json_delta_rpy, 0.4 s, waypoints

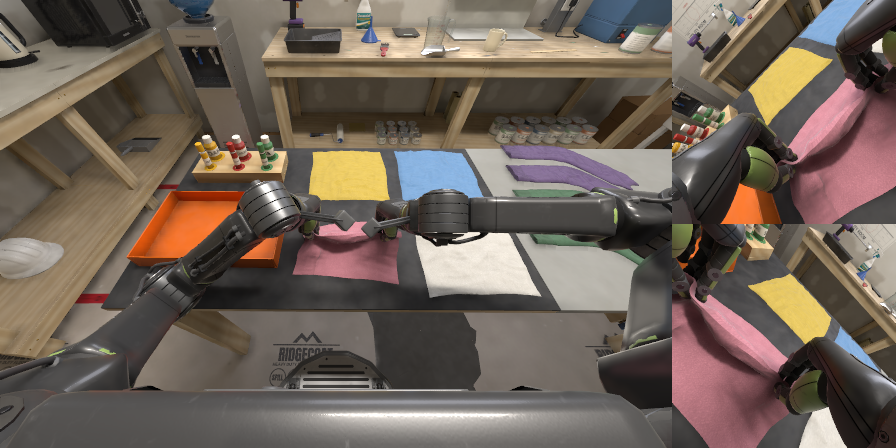R 409 -115 49, 0 2 -100, 97 24 1, 0, tips 16 42 122, 20 55 125, 4 54 124, -12 52 122, -27 83 109. L 408 56 69, 2 -1 -100, -98 18 -2, 0, tips 15 -35 124, 24 -45 124, 4 -45 125, -12 -47 122, -27 -49 109. Base. Head 0 52. Camera 97 -1 496, 61 0 -79, 0 -100 0

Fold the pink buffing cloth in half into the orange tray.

{"right": {"position": {"x": 5.1, "y": -0.9, "z": 39.8}, "rotation": {"roll": -0.1, "pitch": 0.1, "yaw": 0.0}, "thumb": {"thumb_x": 1.0, "thumb_y": 12.5, "thumb_z": -5.0}, "index": {"index_x": -0.3, "index_y": -9.8, "index_z": -3.4}, "middle": {"middle_x": 0.6, "middle_y": -3.8, "middle_z": -1.1}, "ring": {"ring_x": 0.0, "ring_y": -0.9, "ring_z": 0.0}, "little": {"little_x": 0.0, "little_y": -1.4, "little_z": 0.0}}, "left": {"position": {"x": 14.3, "y": 1.0, "z": 32.6}, "rotation": {"roll": 0.1, "pitch": 0.0, "yaw": 0.0}, "thumb": {"thumb_x": 2.0, "thumb_y": -18.9, "thumb_z": -7.2}, "index": {"index_x": -4.6, "index_y": 8.7, "index_z": -4.4}, "middle": {"middle_x": 0.9, "middle_y": 4.8, "middle_z": -2.7}, "ring": {"ring_x": 0.0, "ring_y": 0.1, "ring_z": 0.0}, "little": {"little_x": -0.3, "little_y": -0.3, "little_z": 0.0}}, "base": {"forward": 0.1, "left": 0.0, "turn_left": 0.0}, "head": {"pan": 0.1, "tilt": 0.0}}
